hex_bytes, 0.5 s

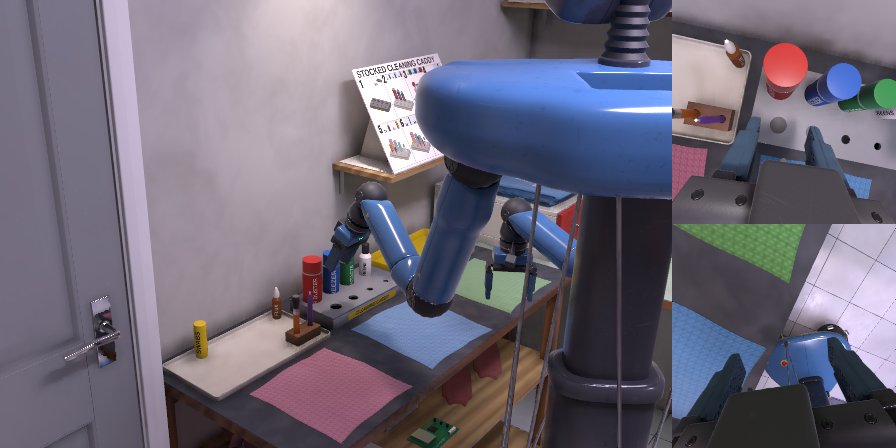R 447 846 1693, 0 100 0, 99 0 -11, 94. L 9 771 1727, -35 89 30, 64 0 77, 52. Base. Camera 938, 0 36 93, 100 0 0

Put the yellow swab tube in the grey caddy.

80080080080080080000091434286B82A75279F740800800800
